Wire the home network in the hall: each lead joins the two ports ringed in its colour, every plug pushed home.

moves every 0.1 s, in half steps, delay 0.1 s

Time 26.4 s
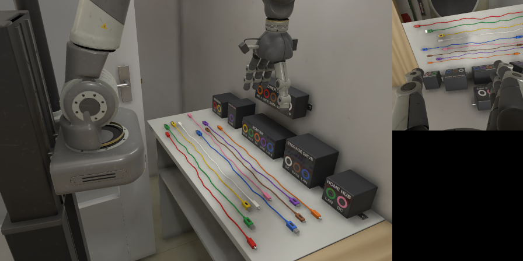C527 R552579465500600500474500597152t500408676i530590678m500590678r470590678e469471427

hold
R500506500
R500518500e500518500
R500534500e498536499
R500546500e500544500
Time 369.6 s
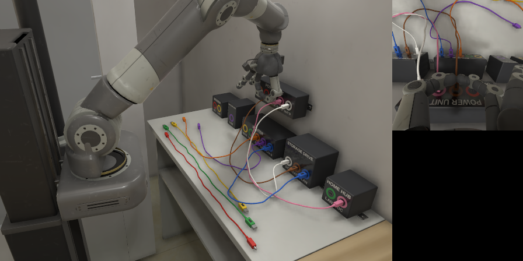C527 R561605519502600505457496590000t500486659i530623659m500507661r470626655e508514435

hold
hold
Rt500508495
Rr500498503
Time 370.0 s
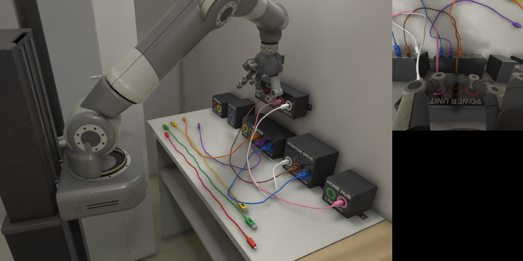C527 R561605519502600505457496590000t500486659i530623659m500507661r470625656e508514435

R518498508t500500499i500503497m500505499r500498502
R509500504t500493499m500514498
R499502497t500492499m500516498r500500501
R498502495t500491500m500510500
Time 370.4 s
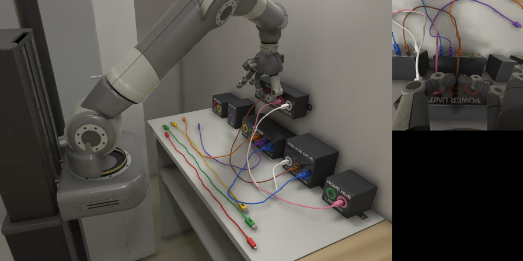C527 R561605519504600506456496590011t500482657i530623659m500517659r470624657e507513435

Rt500493500m500502501
Rt500497500r500502498
R497500501t500501500m500498500r500502498
R498496499t500499501m500501500
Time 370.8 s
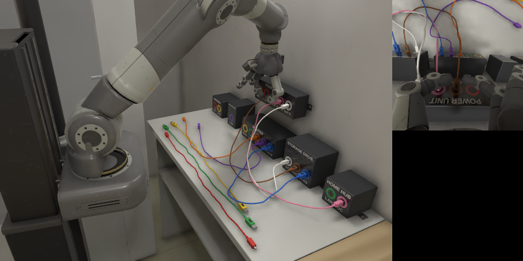C527 R561605519503600506456496590019t500477657i530622659m500519660r470625657e507513434

R491480496r500500499
R479464488
R462454472r500502498
R450454455500502500500t500501500r500503497
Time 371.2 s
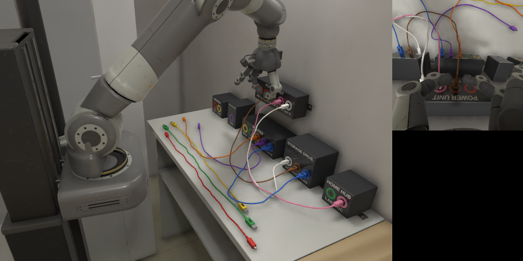C527 R557598516503600506456496590021t500476658i530622659m500521660r470621660e502507431

R439464442501510498500r500503497
R431476429501520498500r500505496
R432488423502530496500r500503497
R437496421500536496500r500505496
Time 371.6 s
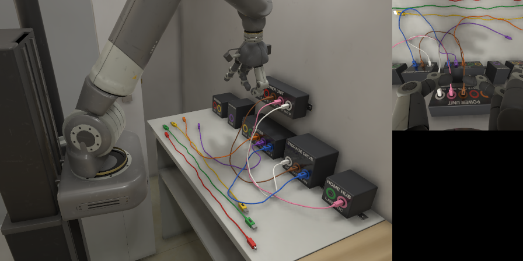C527 R543593501507600507469496595020t500477658i530622659m500521660r470622660e481494421

R445508418500542496500
R455516414501546494500t500499500
R470526412500548491500r500501499
R481536410500552491500
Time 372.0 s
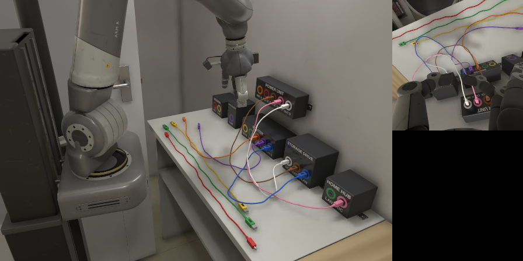C527 R533596482515599504503496600021t500477658i530622659m500521660r470625657e454485422

R490544410497554492500
R493544409497554492500
R493544409495554491500
R492544411493556490500
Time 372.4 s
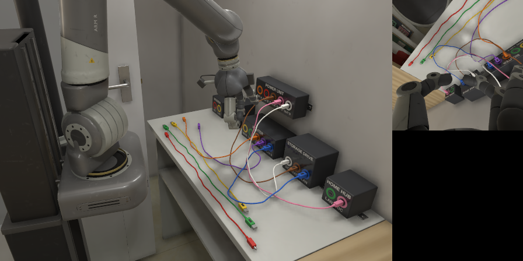C527 R531606461521598495544495590021t500476658i530622659m500521660r470625657e444485425

R495548414493554492500
R498554418493552492500
R503560429494546495500
R507564442494540495500
